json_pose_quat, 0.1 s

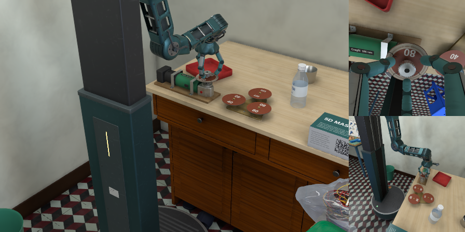R 431 -5 122, 0 0 -100, -38 -93 0, 55, tips 0 -34 152, 33 19 153, -29 17 152. Base. Camera -1111 -1014 1014, 68 52 -51, 59 -80 -3
{"arm": {"position": [0.431, -0.005, 0.122], "rotation": [0.000, 0.981, -0.193, -0.001], "gripper": 0.055, "thumb": [0.000, -0.034, 0.152], "index": [0.033, 0.019, 0.153], "middle": [-0.029, 0.017, 0.152]}, "base": [0.000, 0.000, 0.000]}

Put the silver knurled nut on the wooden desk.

{"arm": {"position": [0.431, -0.006, 0.122], "gripper": 0.053, "index": [0.030, 0.017, 0.152], "middle": [-0.030, 0.017, 0.152]}}
